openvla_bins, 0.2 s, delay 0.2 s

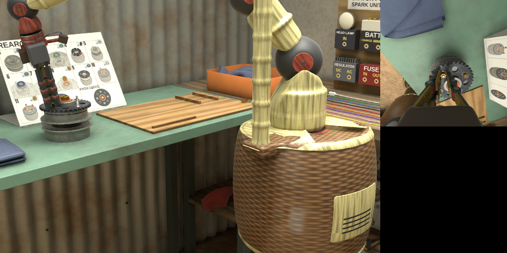R -404 -79 1540, 15 88 45, -39 -37 84, 14. Base. Camera 1306, -1 -96 -27

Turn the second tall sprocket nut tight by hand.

128 129 128 140 202 166 21 128 128 128
